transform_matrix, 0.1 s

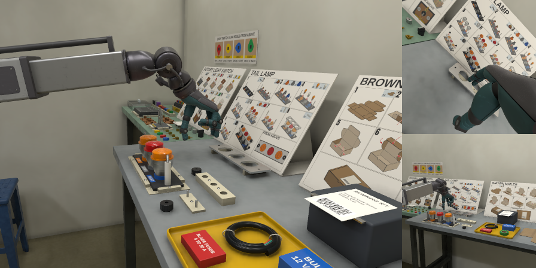R 805 115 82, 0 0 -100, 91 42 0, 83, tips 15 -1 122, 24 97 121, 7 96 123, -9 32 79, -18 32 70. Base. Camera 727 -732 282, 9 97 -23, 100 -9 3
matrix: -0.423 0.906 0.004 0.805 0.906 0.423 0.002 0.115 0.000 0.005 -1.000 0.082; gripper: 0.083; thumb: 0.015 -0.001 0.122; index: 0.024 0.097 0.121; middle: 0.007 0.096 0.123; ring: -0.009 0.032 0.079; little: -0.018 0.032 0.070
base: 0.000 0.000 0.000

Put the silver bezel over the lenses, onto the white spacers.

matrix: -0.367 0.930 0.012 0.852 0.930 0.367 -0.004 0.108 -0.008 0.009 -1.000 0.065; gripper: 0.084; thumb: 0.015 -0.002 0.122; index: 0.024 0.098 0.121; middle: 0.007 0.097 0.123; ring: -0.009 0.031 0.078; little: -0.018 0.032 0.071
